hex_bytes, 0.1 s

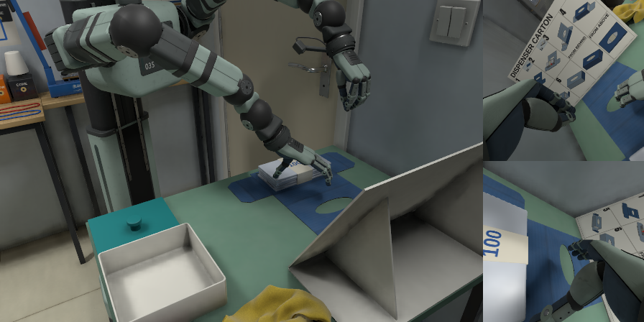R 129 465 747, 6 100 8, 98 -4 -21, 81, tips 13 -23 96, 18 101 97, 3 101 98, -10 102 95. L 230 295 778, 2 100 1, -48 0 88, 0, tips 12 -35 104, 18 -42 106, 3 -41 105, -10 -42 102. Base. Camera 516, -2 48 88, 100 4 0

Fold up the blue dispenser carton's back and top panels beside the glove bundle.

79C80F7FB8327D972A000800800800800800800800800800800800800800800800800800800FFF800800800800800800800800800800800800800800800
